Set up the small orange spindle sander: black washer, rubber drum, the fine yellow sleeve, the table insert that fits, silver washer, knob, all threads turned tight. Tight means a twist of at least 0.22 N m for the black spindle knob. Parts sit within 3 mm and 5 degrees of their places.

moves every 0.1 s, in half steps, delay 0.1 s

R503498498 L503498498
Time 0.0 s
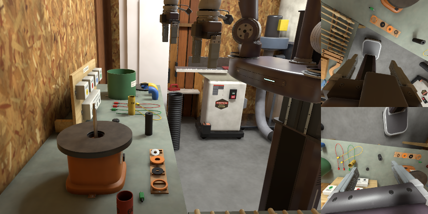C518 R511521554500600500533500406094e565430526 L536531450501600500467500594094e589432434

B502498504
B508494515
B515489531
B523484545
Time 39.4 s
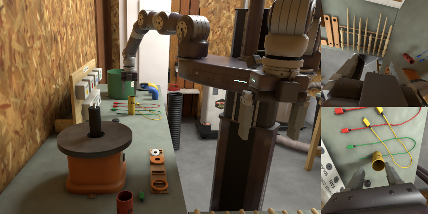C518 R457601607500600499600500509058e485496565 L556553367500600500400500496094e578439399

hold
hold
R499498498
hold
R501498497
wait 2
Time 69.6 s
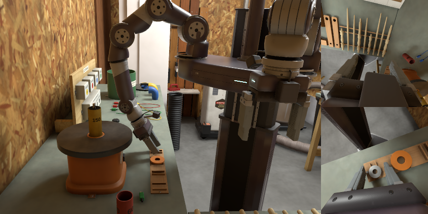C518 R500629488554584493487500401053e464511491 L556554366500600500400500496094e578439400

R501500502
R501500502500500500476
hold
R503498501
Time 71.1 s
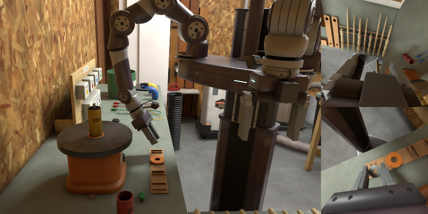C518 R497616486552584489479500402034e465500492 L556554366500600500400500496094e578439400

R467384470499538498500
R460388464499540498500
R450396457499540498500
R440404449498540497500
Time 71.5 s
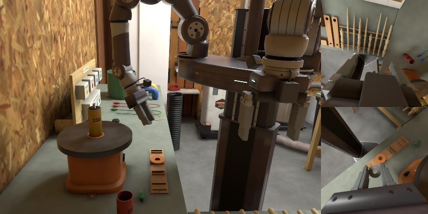C518 R488589478546585473450500414034e471472494 L556554366500600500400500496094e578439400

R431414443498542497500
R426420439499542498500
R421424435498540501500
R416426434498542501500
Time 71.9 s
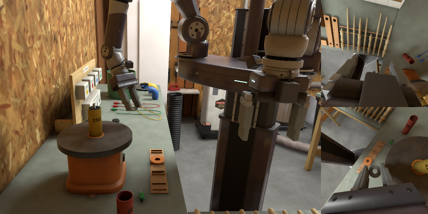C518 R474573467538584462429501430034e475461492 L556554366500600500400500496094e578439400

R414436433497542499500
R413446431497542499500
R417460436498538501500
R427472444498532501500
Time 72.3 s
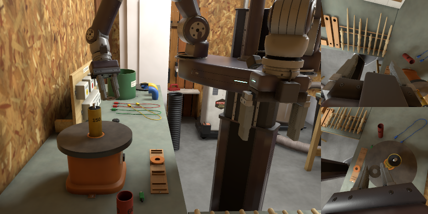C518 R456561453525584452411501454034e478455489 L556554366500600500400500496094e578439400

R447486459498522501500
R466492472498514501500
R484496487498508501500
hold
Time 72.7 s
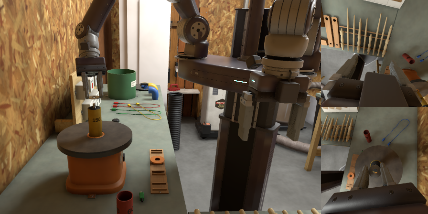C518 R445558445518584448405500467034e476455485 L556554366500600500400500496094e578439400

hold
hold
R506504491
R510512483
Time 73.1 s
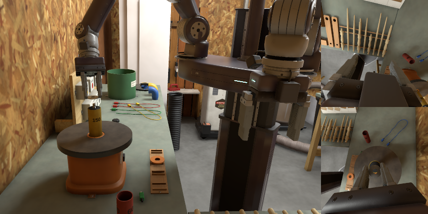C518 R445558445517584448405500468034e476455485 L556554366500600500400500496094e578439400

R510514483
R508510490
R505510497
R503510501
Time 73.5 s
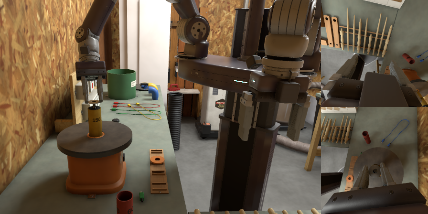C518 R447562441518584448405500468034e476458483 L556554366500600500400500496094e578439400

R501510502
R501510502
hold
R503502501501500502514
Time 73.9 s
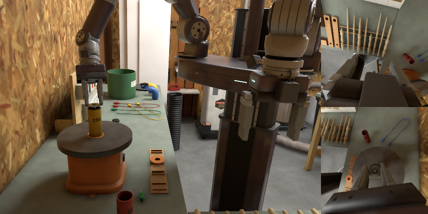C518 R446564441518584448405500468034e475459483 L556554366500600500400500496094e578439400

hold
R503498501500500500500
hold
hold
hold
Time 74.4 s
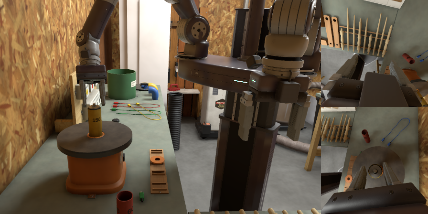C518 R447564441517584448405500468048e475459482 L556554366500600500400500496094e578439400

R500486507
R498472518
R495464538503496501500
R494466558508490502500
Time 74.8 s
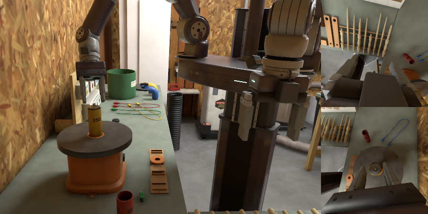C518 R446561444517584449405500468048e476457484 L556554366500600500400500496094e578439400

R492478583513482505500
R491498603518476509514
R493518617524470513500
R495532625527466515500
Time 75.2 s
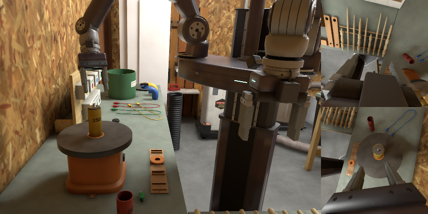C518 R444558463519590460411499455062e477453491 L556554366500600500400500496094e578439400

R495538630529464517500
R494540628527464518500
R493538627524464520500
R492538629523464523500
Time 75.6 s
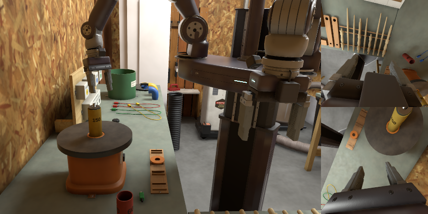C518 R443566490515597482426499433062e475454498 L556554366500600500400500496094e578439400

R491536628520464522500
R492536625516464520500
R492538622513464515500
R494542618508464509500
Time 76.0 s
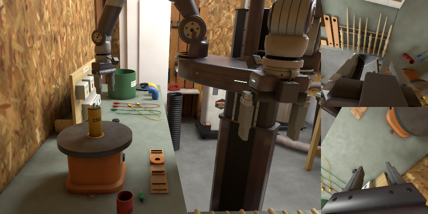C518 R441574517503600497446499416062e475457509 L556554366500600500400500496094e578439400

R494554611505464504500
R496566603502464503500
R497580590501464502500
R498592582501466502500
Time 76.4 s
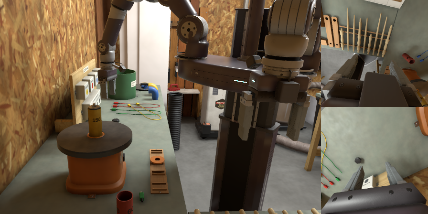C518 R439587540500600499470499405062e472468524 L556554367500600500400500496094e578439399

R499600576504464502500
R500598573504464502500
R500590566501468502500
R500578556501474502500
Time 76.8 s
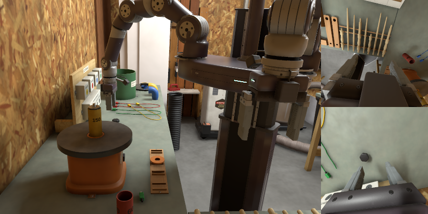C518 R439608556501600499495499400062e468488536 L556554367500600500400500496094e578439400

R501556540502480503500
R501532526502488503500
R501514512501494502500
hold
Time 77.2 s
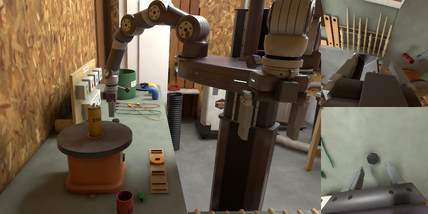C518 R439619564500600499508499400062e469502542 L556554367500600500400500496094e578439399

hold
hold
hold
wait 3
R514500500
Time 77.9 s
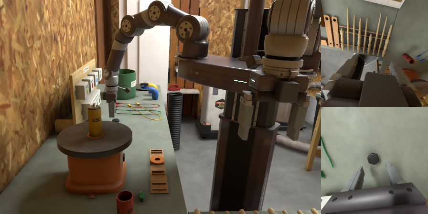C518 R438619564500600500508500400062e469503542 L556554367500600500400500496094e578439399

R526504502
R521510502
R514516503
R509534499
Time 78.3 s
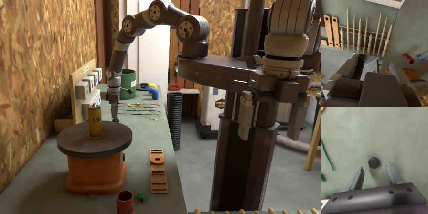C518 R442621564500600499508499400062e470503543 L556554367500600500400500496094e578439399

R504548499
R502542499
R502528499
R502516499
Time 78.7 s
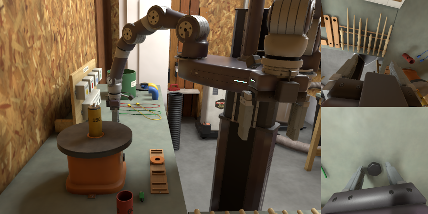C518 R442630564500600499508499400062e470511544 L556554367500600500400500496094e578439400

R503508501
R503502501
hold
hold
R502498499502500499468
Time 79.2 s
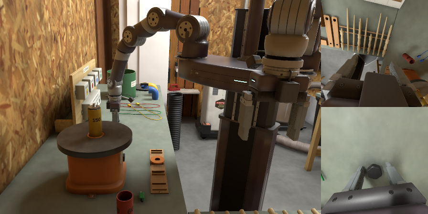C518 R443632564500600500508500400062e470514543 L556554367500600500400500496094e578439399

hold
hold
hold
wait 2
R502484499
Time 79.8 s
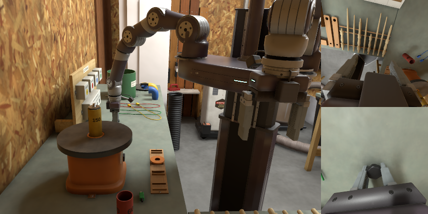C518 R443632564501600500508500400036e470514543 L556554367500600500400500496094e578439399

R501468494498498501500
R503444483498490501500
R503422469500484500500
R503404452500476500500
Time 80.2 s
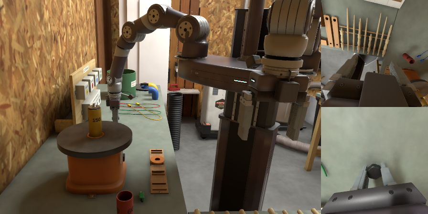C518 R443626563500600500511500401036e470507543 L556554367500600500400500496094e578439399

R504396436500468500500
R505396426499464498500
R506396421499460498500
R506402418499460498500
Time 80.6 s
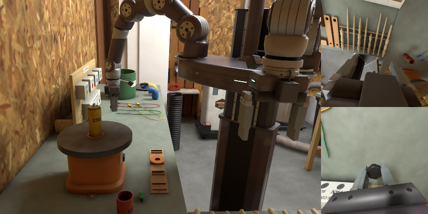C518 R443604550499600501533501405036e470484534 L556554367500600500400500496094e578439399

R506408413498460497500
R504420404496460498500
R505432394497460499500
R508446385499460498500
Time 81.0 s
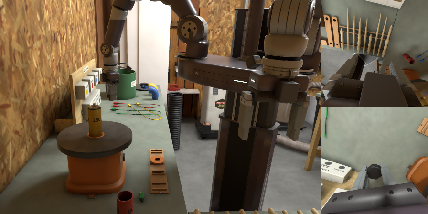C518 R443585531500600501559501419036e473466520 L556554367500600500400500496094e578439400

R507454381499460498500
R508458378497460499500
R507460376497460499500
R507460376497458499500
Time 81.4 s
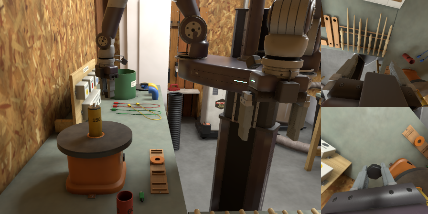C518 R444575506500600501580501440036e477456503 L556554366500600500400500496094e578439400

R508460378497460499500
R505458375497460499500
R505458375497460499500
R507462376497460499500
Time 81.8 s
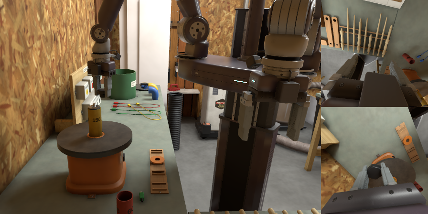C518 R445566479500600501594501466036e482451487 L556554366500600500400500496094e578439400

R505466377497460499500
R505472387497464499500
R506478403497468499500
R504486432497478499500
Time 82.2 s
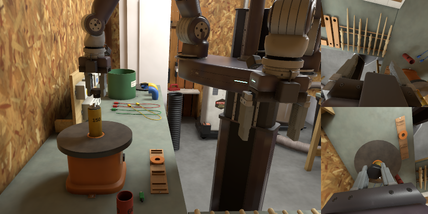C518 R445559454500600501600500494036e486450475 L556554366500600500400500496094e578439400

R502492457499486498500
R502496479
R501498494498498501500
hold
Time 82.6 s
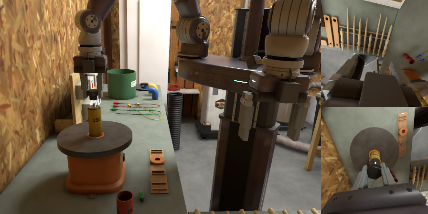C518 R446558443501600500600499506036e487451470 L556554366500600500400500496094e578439400

hold
hold
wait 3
R502498503
hold
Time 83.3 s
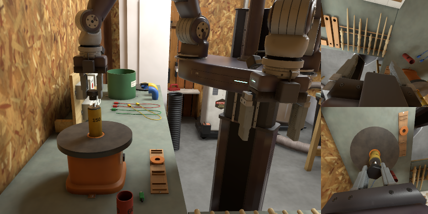C518 R445558443500600500600500506036e487451470 L556554366500600500400500496094e578439400

hold
hold
R503508501
R504516499
R506516501
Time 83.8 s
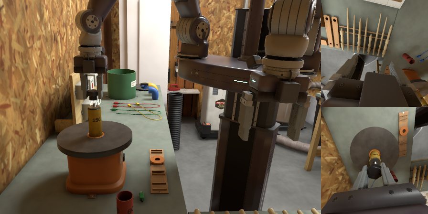C518 R446558443500600500600500506036e486451470 L556554366500600500400500496094e578439400

R503512501
R503508501
R503506501
R503506501
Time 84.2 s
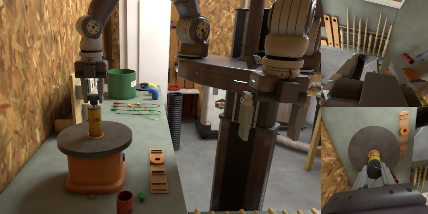C518 R446562443500600500600500506036e485453469 L556554366500600500400500496094e578439400

R503506501
hold
hold
hold
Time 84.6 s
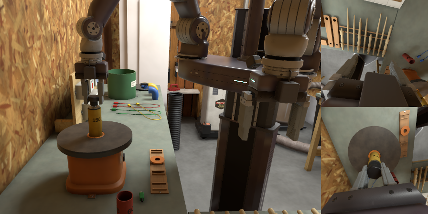C518 R446563443500600500600500506036e485454468 L556554366500600500400500496094e578439400

R502500499500548500500
R502500499500598500500
R502500499500616500500
R502500499500620500500
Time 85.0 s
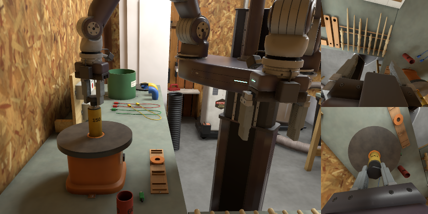C518 R446563443500600500592500461036e485454468 L556554367500600500400500496094e578439400

R502500499500618500500
R502500499500620500500
R502500499500618500500
R502500499500618500500
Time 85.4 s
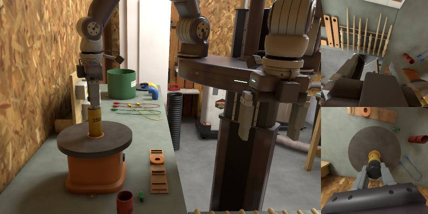C518 R446563443500600500529500404036e485454468 L556554366500600500400500496094e578439400

R502500499500618500500
R502500499500620500500
R503500501500620500500
R503500501502618499500
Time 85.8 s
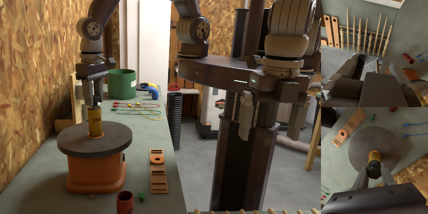C518 R446563443500600500445500417036e485454468 L556554366500600500400500496094e578439400

R503500501502618499500
R503498501502620499500
R503498501502618499500
R503496501502618499500
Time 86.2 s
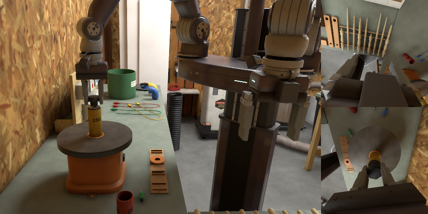C518 R446563443500600500400500491036e485454468 L556554366500600500400500496094e578439400

R503496501500616500500
R503494501500610500500
R503494501500570500500
R503494501500526500500
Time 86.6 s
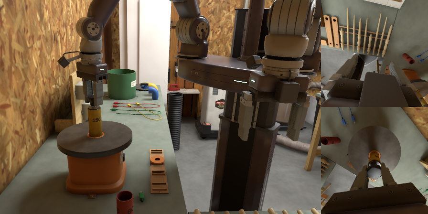C518 R446563443500600500424500565036e485454468 L556554366500600500400500496094e578439400

hold
hold
R503498501
hold
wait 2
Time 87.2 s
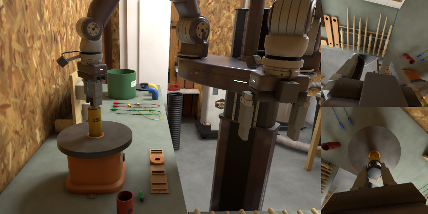C518 R446563443500600500428500569036e485454468 L556554366500600500400500496094e578439400

R503496501500454500514
R503494501499408498500
R503496501499390498500
R503502501500388500500
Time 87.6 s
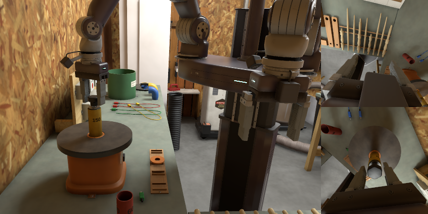C518 R446562443500600500405500532050e485454468 L556554366500600500400500496094e578439400

R503504501500388500500
R501500502499390498500
R501498502499388498500
R501498502498388501500
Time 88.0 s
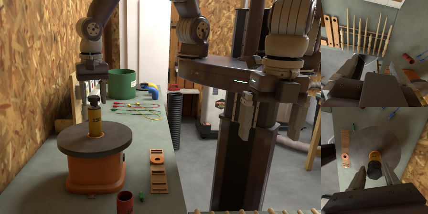C518 R446563443500600500412500452050e485454468 L556554366500600500400500496094e578439400

R501498502498386501500
R501498502500390500500
R501498502500388500500
R501498502500388500500
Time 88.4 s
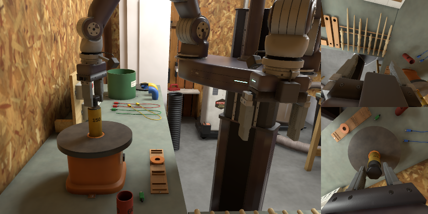C518 R446563443500600500478500403050e485454468 L556554366500600500400500496094e578439400

R501498502500390500500
R503498501500390500500
R503498501500390500500
R502498503500388500500
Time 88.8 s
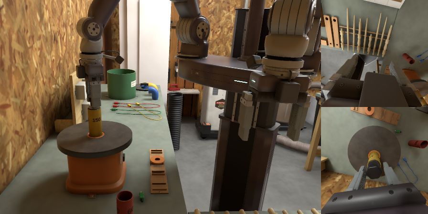C518 R446563443499600500557500418050e485454468 L556554366500600500400500496094e578439400

R501498502500390500500
R501498502500390500500
R501498502500388500500
R501498502500388500500
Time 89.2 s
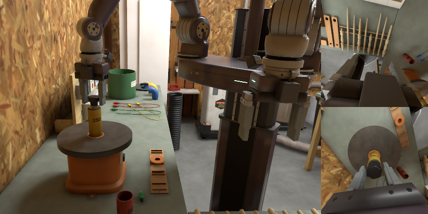C518 R446563443500600500599500487050e485454468 L556554366500600500400500496094e578439400

R503500501500388500500
R503500501500390500500
R501498502500390500500
R501496502500388500500
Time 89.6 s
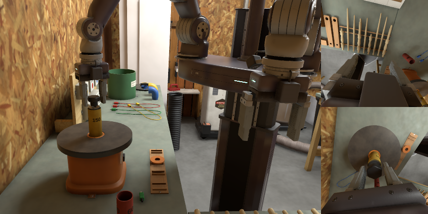C518 R446563443500600500576500564050e485454468 L556554366500600500400500496094e578439400

R501498502499388498500
R501498502499388498500
R502498503498388501500
R501498502498396501500
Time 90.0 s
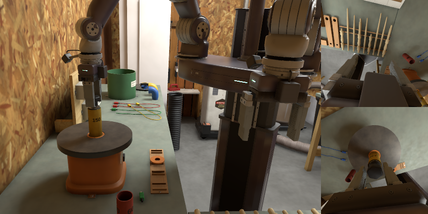C518 R446563443501600500503500600050e485454468 L556554366500600500400500496094e578439400

R503498501500434500500
R503498501500476500500
hold
hold
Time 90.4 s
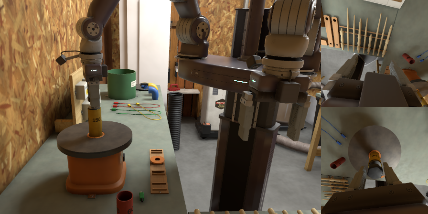C518 R446563443500600500464500593050e485454468 L556554366500600500400500496094e578439400

R501498502500546500481
R501498502500592500500
R501500502500612500500
R502500499500614500500
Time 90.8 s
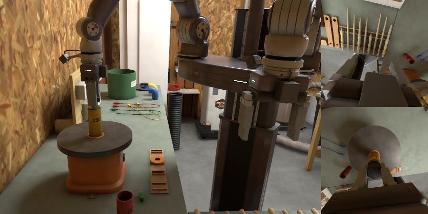C518 R446563443500600500507500600036e485454468 L556554367500600500400500496094e578439400

R502500499500612500500
R503500501500610500495
R503500501501610502500
R503500501500612500500
